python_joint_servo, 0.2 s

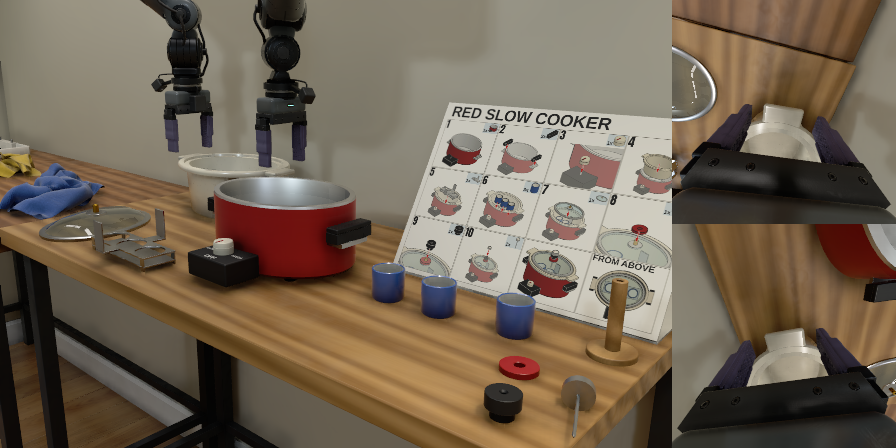R joints 74 -10 -105 48 -70 -4 54, 507 60 136, 0 0 -100, -100 -9 0, 86. L joints 87 48 -124 87 -54 0 45, 480 359 134, 0 0 -100, 100 9 0, 86. Torso joints 697. Base. Camera -361 -991 369, 67 69 -26, 72 -70 0
right.servo_j([1.286, -0.168, -1.829, 0.838, -1.226, -0.071, 0.940])
right.gripper.move(0.086)
left.servo_j([1.517, 0.838, -2.164, 1.520, -0.939, -0.008, 0.782])
left.gripper.move(0.086)
torso.move(0.697)
base.move(0.000, 0.000, 0.000)

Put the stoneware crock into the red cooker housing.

right.servo_j([1.245, -0.202, -1.860, 0.751, -1.185, -0.060, 0.896])
left.servo_j([1.439, 0.824, -2.116, 1.466, -0.924, -0.030, 0.750])
